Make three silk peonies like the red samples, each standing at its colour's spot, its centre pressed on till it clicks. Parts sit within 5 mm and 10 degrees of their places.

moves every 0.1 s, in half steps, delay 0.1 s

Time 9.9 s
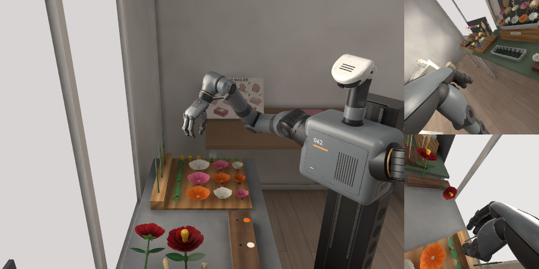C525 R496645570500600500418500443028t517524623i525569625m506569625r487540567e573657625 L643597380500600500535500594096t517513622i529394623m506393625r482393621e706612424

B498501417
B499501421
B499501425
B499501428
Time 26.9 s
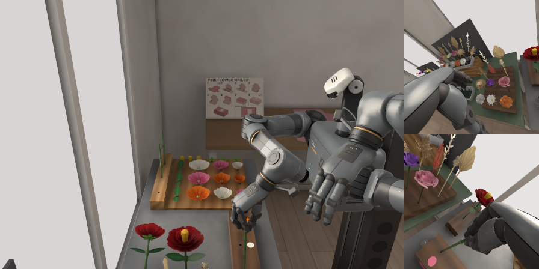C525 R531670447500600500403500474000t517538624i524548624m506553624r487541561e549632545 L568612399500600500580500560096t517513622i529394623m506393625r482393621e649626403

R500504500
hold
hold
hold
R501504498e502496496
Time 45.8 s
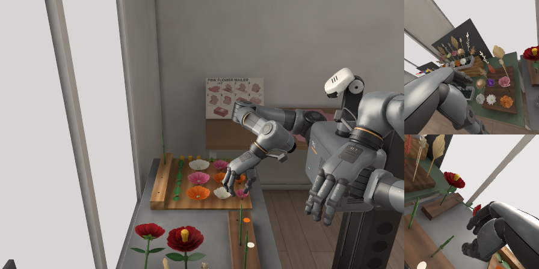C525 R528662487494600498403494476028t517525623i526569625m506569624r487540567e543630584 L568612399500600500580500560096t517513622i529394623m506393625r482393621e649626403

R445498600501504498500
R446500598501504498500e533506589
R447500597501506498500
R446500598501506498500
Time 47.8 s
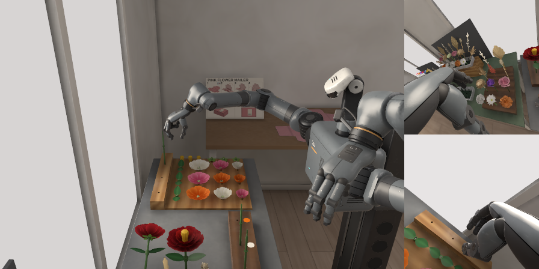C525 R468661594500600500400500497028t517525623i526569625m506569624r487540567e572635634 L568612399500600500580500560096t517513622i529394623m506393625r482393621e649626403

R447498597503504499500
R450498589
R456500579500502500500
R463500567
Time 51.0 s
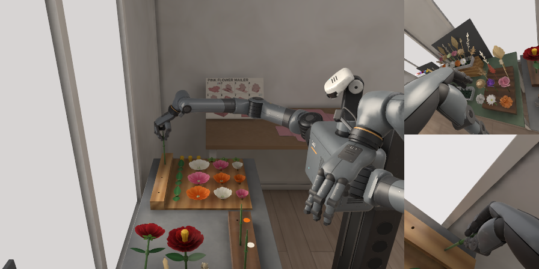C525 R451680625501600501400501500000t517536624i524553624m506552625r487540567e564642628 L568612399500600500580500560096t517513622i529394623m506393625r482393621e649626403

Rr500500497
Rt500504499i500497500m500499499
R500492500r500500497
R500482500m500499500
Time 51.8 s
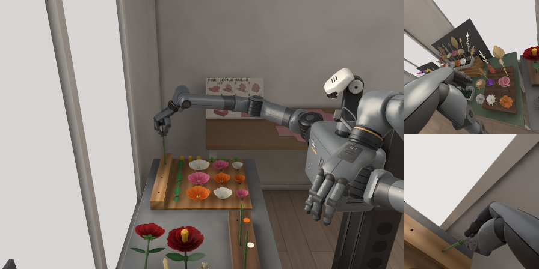C525 R451673625501600501400501500000t516537623i524552625m506551624r487541562e564640627 L568612399500600500580500560096t517513622i529394623m506393625r482393621e649626403

R500462500
R500466500
R502474501
R500482500
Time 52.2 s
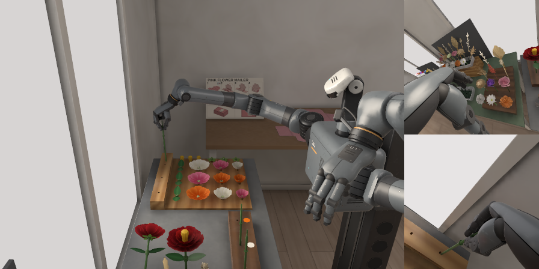C525 R451664625501600501400501500000t517537623i524552625m506550624r487541562e562637626 L568612399500600500580500560096t517513622i529394623m506393625r482393621e649626403

hold
hold
hold
R509500491i500497499m500499500r500500499
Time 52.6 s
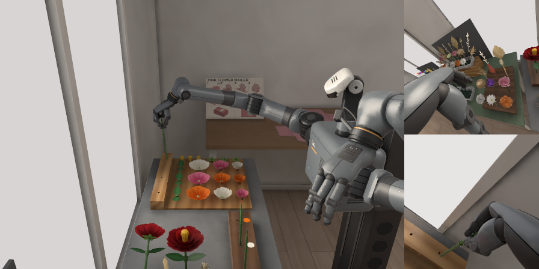C525 R451663625501600501400501500000t517537623i524552625m506550624r487541562e562637625 L568612399500600500580500560096t517513622i529394623m506393625r482393621e649626403

R518498477
R532498456
R546496436t501504499e543492534
R558496421499500502500
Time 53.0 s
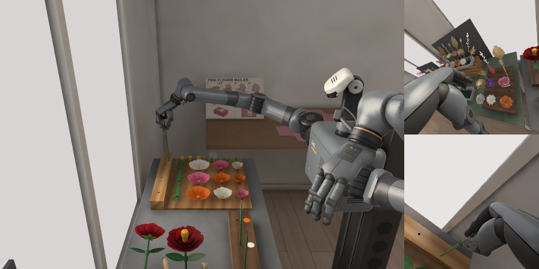C525 R457663616501600501400501500000t517537623i524552624m506550624r487541561e568636631 L568612399500600500580500560096t517513622i529394623m506393625r482393621e649626403

R563496415
R565496411
R563496410498500499500
R563496410
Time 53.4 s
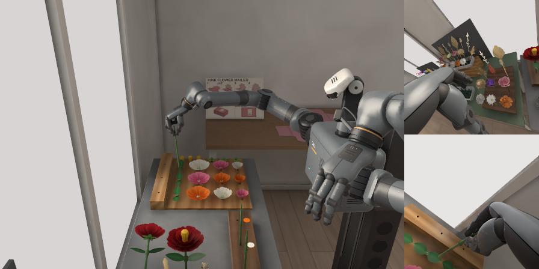C525 R471663597499600501400499501000t517537623i524552624m506550624r487541561e576635636 L568612399500600500580500560096t517513622i529394623m506393625r482393621e649626403

R562498412497500501500
R562496412e511488505
R563496410
R562496412
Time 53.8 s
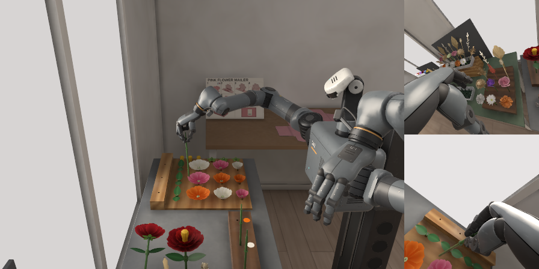C525 R483662581498600500400498501000t517537623i524552624m506550624r487541561e578633638 L568612399500600500580500560096t517513622i529394623m506393625r482393621e649626403

R565498411500500500500
R562496412499500502500
R562496412
R562496412e468494478
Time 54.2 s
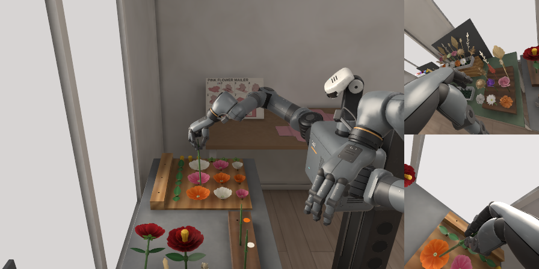C525 R499661560497600500400497501000t517537623i524552624m506550624r487541561e574633635 L568612399500600500580500560096t517513622i529394623m506393625r482393621e649626403

R562496412498500499500
R563496410
R565498411499500502500
R562496412
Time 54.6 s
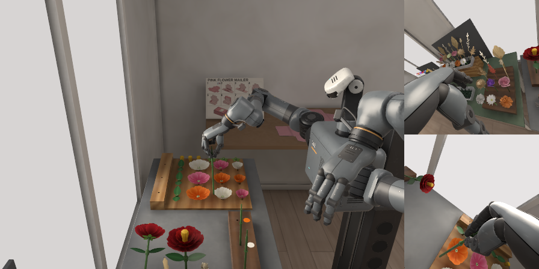C525 R513661541496600499400496501000t517537623i524552624m506550624r487541561e565632628 L568612399500600500580500560096t517513622i529394623m506393625r482393621e649626403

R561496414
R560498418
R554498424e455486436
R546496438
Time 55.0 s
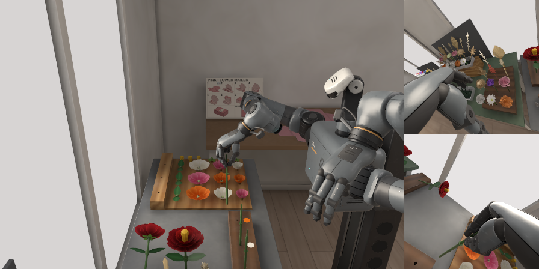C525 R524660525495600499400495501000t517537623i524552624m506550624r487541561e556632617 L568612399500600500580500560096t517513622i529394623m506393625r482393621e649626403

R537498451
R525500466e483490465
R516502477e493482481
R508506488497498501500e503482495
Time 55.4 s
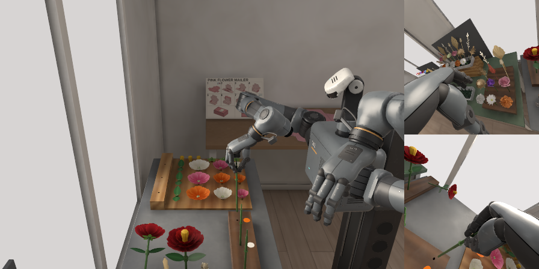C525 R531660515495600499400495501000t517537623i524552624m506550624r487541561e550629606 L568612399500600500580500560096t517513622i529394623m506393625r482393621e649626403

R504510495e505486503
R502512501
R499510502
R499512502
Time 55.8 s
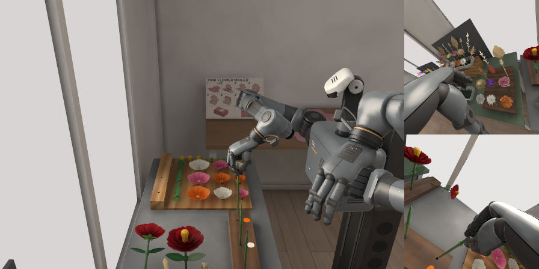C525 R532662514495600498400495500000t517537623i524552624m506550624r487541561e551626606 L568612399500600500580500560096t517513622i529394623m506393625r482393621e649626403

R500512500
R500510500
R500506500
R500504500
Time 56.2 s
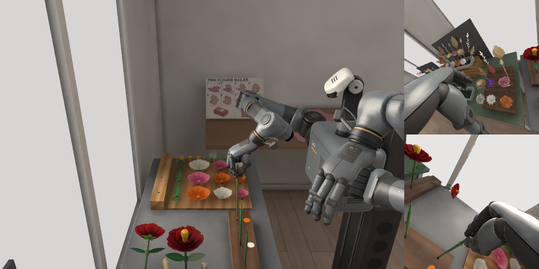C525 R532664514495600498400495501000t517537623i524552624m506550624r487541561e551627606 L568612399500600500580500560096t517513622i529394623m506393625r482393621e649626403

hold
hold
hold
R503502499503502504500
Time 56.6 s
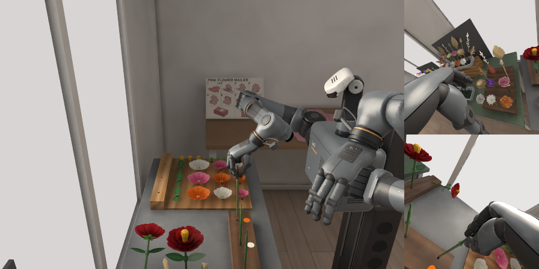C525 R532665514495600498400495500000t517537623i524552624m506550624r487541561e550628606 L568612399500600500580500560096t517513622i529394623m506393625r482393621e649626403

R509506495504500506500
R511508492505500507500
R511508492505500507500
R506508496
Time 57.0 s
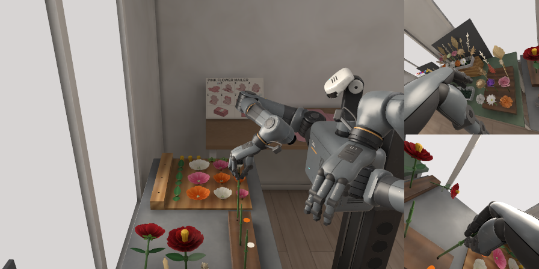C525 R533666513491600501400491501000t517537623i524552624m506550624r487541561e550627604 L568612399500600500580500560096t517513622i529394623m506393625r482393621e649626403

R503510499501500503500
R499510502
R498508504
R496508503
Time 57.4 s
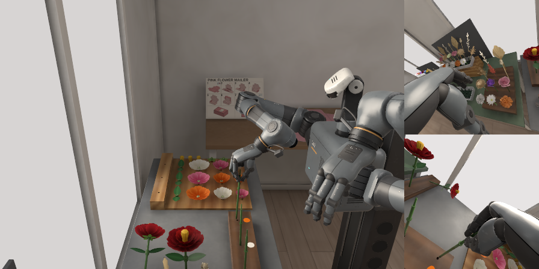C525 R533668513489599502401489501000t517537623i524552624m506550624r487541561e549628603 L568612399500600500580500560096t517513622i529394623m506393625r482393621e649626403

R497508501
R498508499
R500508500
hold
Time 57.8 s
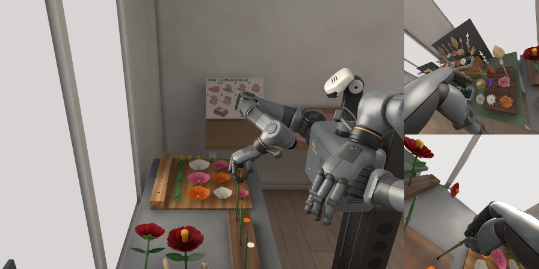C525 R533669513489599502401489501000t517537623i524552624m506550624r487541561e549628603 L568612399500600500580500560096t517513622i529394623m506393625r482393621e649626403

hold
hold
R499496502
R499488502
R496480503
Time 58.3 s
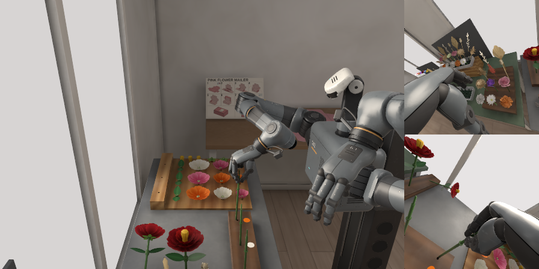C525 R533669513489599502401489501000t517537623i524551624m506550624r487541561e549628603 L568612399500600500580500560096t517513622i529394623m506393625r482393621e649626403

R496478505
R496482505
R496488505
R496494503
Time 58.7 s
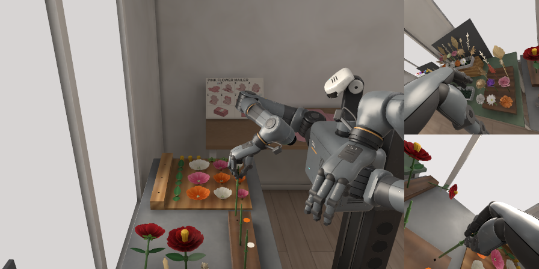C525 R532665514489599502401489501000t517537623i524551624m506550624r487541561e549627604 L568612399500600500580500560096t517513622i529394623m506393625r482393621e649626403

hold
hold
R504502495
R510506494
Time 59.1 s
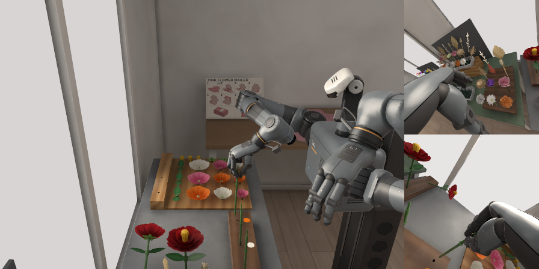C525 R532665514489599502401489501000t517537623i524551624m506550624r487541561e549627604 L568612399500600500580500560096t517513622i529394623m506393625r482393621e649626403

R513508491
R513508491
R510508494
R504510497
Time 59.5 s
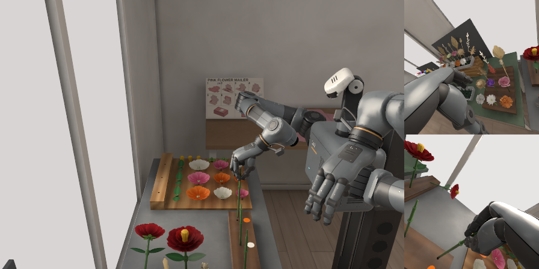C525 R534666512489599502401489501000t517537623i524551624m506550624r487541561e549627602 L568612399500600500580500560096t517513622i529394623m506393625r482393621e649626403

R500510500
R499510502
R499508502e502496505
R497508501
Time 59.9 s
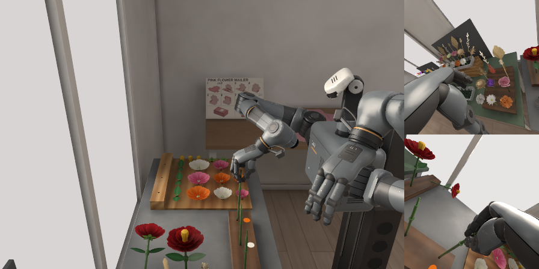C525 R534669512489599502401489501000t517537623i524551624m506550624r487541561e548628601 L568612399500600500580500560096t517513622i529394623m506393625r482393621e649626403

R497508501
R499508502
hold
R500500500
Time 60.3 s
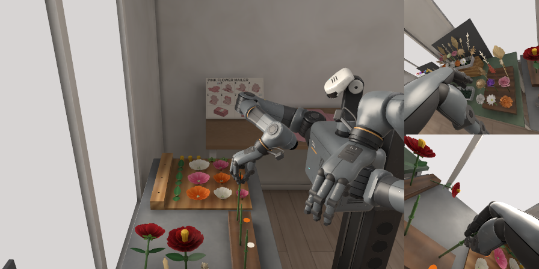C525 R534670513489599502401489501000t517537623i524551624m506550624r487541561e548628602 L568612399500600500580500560096t517513622i529394623m506393625r482393621e649626403

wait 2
R497506501
R496512505
R496520505
R498526504
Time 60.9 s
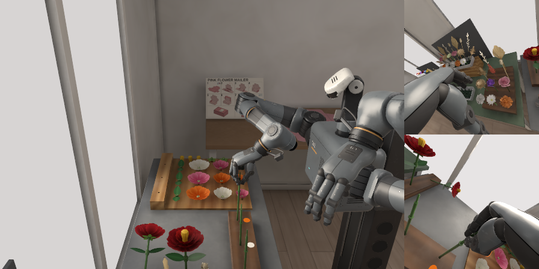C525 R533672513489599502401489501000t517537623i524551624m506550624r487541561e548629603 L568612399500600500580500560096t517513622i529394623m506393625r482393621e649626403

R499530502
R500530500
R500526500
R500518500i500498499
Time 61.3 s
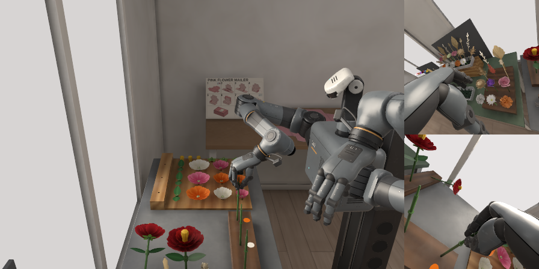C525 R533677513489599502401489501000t517537623i524551624m506550624r487541561e548632603 L568612399500600500580500560096t517513622i529394623m506393625r482393621e649626403

Rt500499500i500503500m500504500r500500501
Rt500493501i501511501m500512501r500499504
Rt500489501i501513501m500517501r500499505
Rt500489500i501514500m500515500r500499505
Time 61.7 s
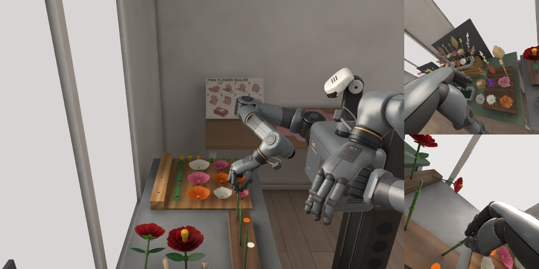C525 R533680513489599502401489501002t517536623i524555625m506554624r487541562e548633603 L568612399500600500580500560096t517513622i529394623m506393625r482393621e649626403

Rt500493500
Ri500504500m500503500
Ri500501500
hold
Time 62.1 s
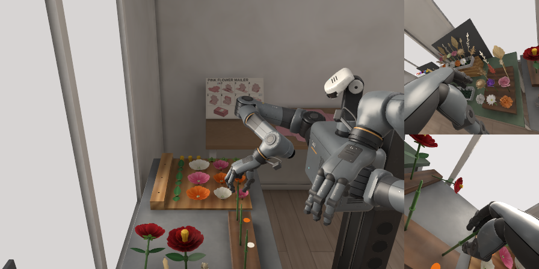C525 R533680513489599502401489501027t517525623i525568625m506569625r487540567e548633603 L568612399500600500580500560096t517513622i529394623m506393625r482393621e649626403

hold
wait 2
R502490501
R502478501
R500460500
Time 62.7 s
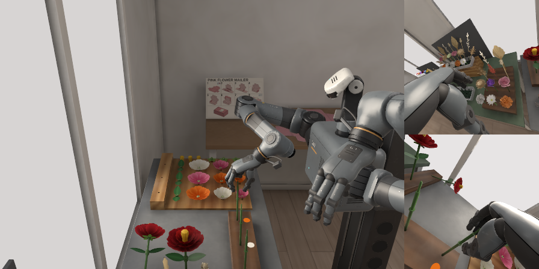C525 R533678513489599502401489501027t517525623i525568625m506569625r487540567e548633603 L568612399500600500580500560096t517513622i529394623m506393625r482393621e649626403

R497446501
R493440505501500498500e510468507
R485442513
R467450526499500497500
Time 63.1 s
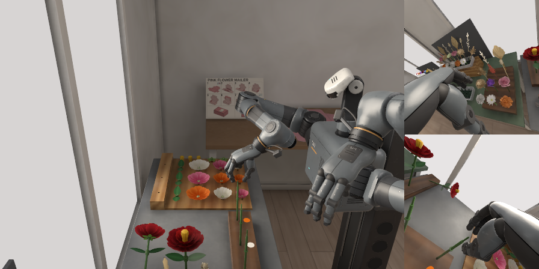C525 R532666514490599503401490501027t517525623i525568625m506569625r487540567e550626604 L568612399500600500580500560096t517513622i529394623m506393625r482393621e649626403

R450460540499500497500
R445468545
R449472542501500498500
R458478533
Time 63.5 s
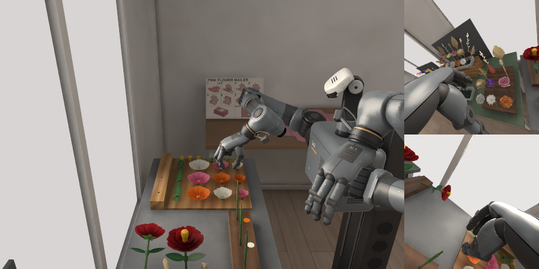C525 R522659522491600502400491501027t517525623i525568625m506569625r487540567e554626611 L568612399500600500580500560096t517513622i529394623m506393625r482393621e649626403

R467482526
R479488516
R488492512
hold
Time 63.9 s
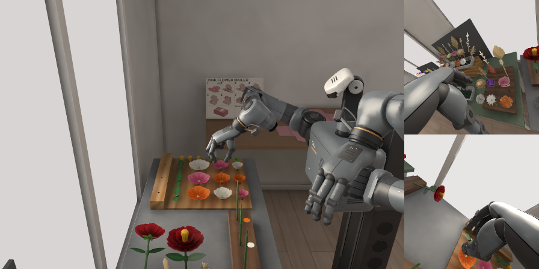C525 R516655527492600502400492500027t517525623i525568625m506569625r487540567e557625616 L568612399500600500580500560096t517513622i529394623m506393625r482393621e649626403

hold
R500500500
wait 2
R500500500t500496501i501506501m500496498
R500500500498500499500t500485502i502518503m500484486
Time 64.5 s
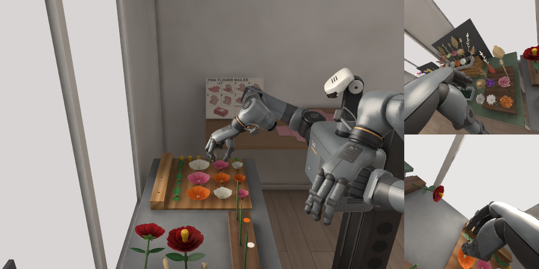C525 R515655527492600502400492500027t517524624i526569625m506568625r487540567e557625616 L568612399500600500580500560096t517513622i529394623m506393625r482393621e649626403

Rt500472501i503529501m500476469
Rt500469498i503529498m500481459
Rt500475496i502520496m500491466
Rm500498483
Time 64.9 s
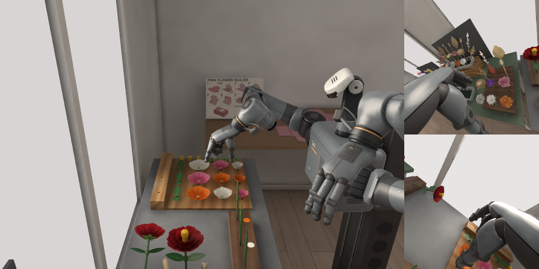C525 R515655527492600502400492501063t517493624i529601625m506544583r487540567e557626616 L568612399500600500580500560096t517513622i529394623m506393625r482393621e649626403

Rm500499494
Rm500500496
hold
hold
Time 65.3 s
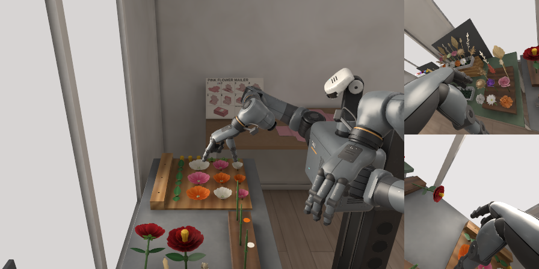C525 R515655527492600502400492501071t517487622i529605624m506543576r487540567e557626616 L568612399500600500580500560096t517513622i529394623m506393625r482393621e649626403

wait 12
R493508505t500509502i499494502
R482520514t500514502i499488502
R466540528t500517501i498484501
R452554539501500498500t500512500e516522527
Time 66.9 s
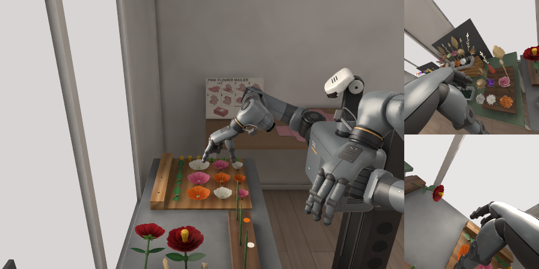C525 R513658529492600502400492501056t517497624i528596626m506544575r487540567e558628619 L568612399500600500580500560096t517513622i529394623m506393625r482393621e649626403

R442568547t500511500i499491499e517526528
R438572550499500497500t500512500i499490500e517532528
R437576552500500496500t500516500i499488500e515536525
R437574552500500496500i499488500e513530519
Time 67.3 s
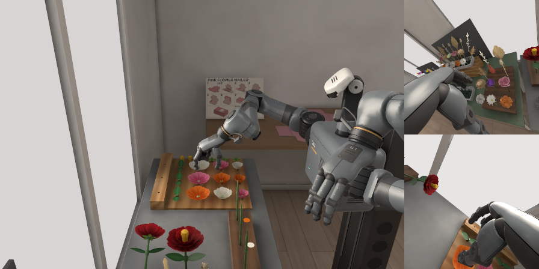C525 R502671538494600502400494500038t517510624i527585625m506544575r487540567e561633623 L568612399500600500580500560096t517513622i529394623m506393625r482393621e649626403

R435574551499500497500t500508500i499488500
R435574553499500497500t500506500i500495500
R437576552499500497500t500499500i500495500
R438574550499500497500t500502500
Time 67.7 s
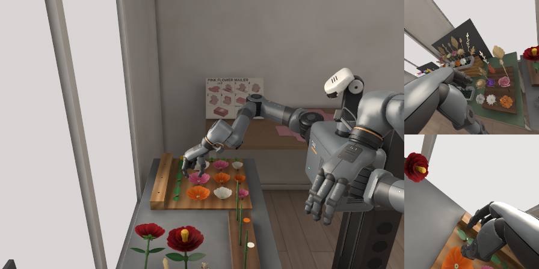C525 R487689550498600502400498500018t517523624i526571625m506544575r487540567e563641626 L568612399500600500580500560096t517513622i529394623m506393625r482393621e649626403

R443568546499500497500i500495499
R446562543t500504499i499494499m500500497r500500497
R457550535t500501500i500499500m500500501r500501500e492516494
R467538526500500500500i500502501m500500501r500500501
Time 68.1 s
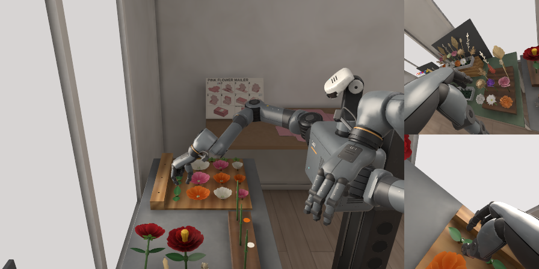C525 R475703560501600501400501500013t517525623i525565624m506544573r487540565e562646625 L568612399500600500580500560096t517513622i529394623m506393625r482393621e649626403

R479524516
R487514509i500502500
R493506505
R499502502
